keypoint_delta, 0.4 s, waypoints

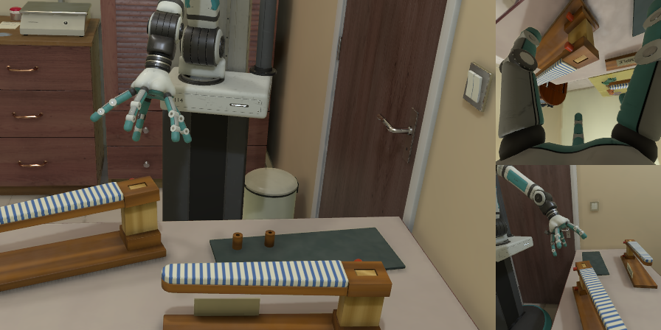R -202 555 1274, -12 85 -52, 36 -45 -82, 158, tips 0 -90 147, 112 -37 129, 53 73 147, -53 73 147, -112 -36 129. Base. Camera 1629, 3 44 90, 100 -6 0

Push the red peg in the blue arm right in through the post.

R535511416501500501500501501t500500500i500500500m500500500r500500500l500500500
